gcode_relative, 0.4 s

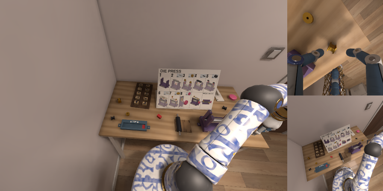R 357 -494 87, 0 1 -100, -96 -30 -1, 60, tips 0 -38 147, 33 19 146, -33 19 146. Base. Camera 17 156 744, 65 4 -76, 7 -100 0

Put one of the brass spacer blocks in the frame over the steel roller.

G91 G1 X-1.3 Y-0.2 Z-8.4 A0.0 B0.0 C0.0 S60.1
